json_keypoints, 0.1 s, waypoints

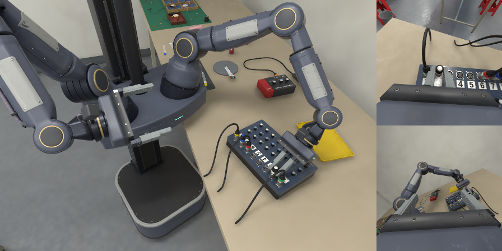R 361 -104 375, 14 99 -7, 90 -16 -41, 110. L 548 199 85, -4 -70 -71, -100 6 0, 18. Base. Camera 760 -275 768, -58 37 -73, 56 83 -2
{"right": {"points": [344.5, -222.3, 383.3, 302.9, -93.6, 401.5, 419.8, -114.0, 348.3]}, "left": {"points": [552.5, 283.1, 170.9, 528.6, 200.3, 85.2, 566.7, 198.2, 85.1]}, "base": [0.0, 0.0, 0.000]}

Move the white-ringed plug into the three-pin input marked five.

{"right": {"points": [344.1, -222.6, 383.4, 302.5, -93.9, 401.5, 419.5, -114.3, 348.5]}, "left": {"points": [553.5, 284.5, 179.5, 538.2, 201.9, 93.2, 558.5, 200.7, 93.1]}, "base": [0.0, 0.6, 0.000]}
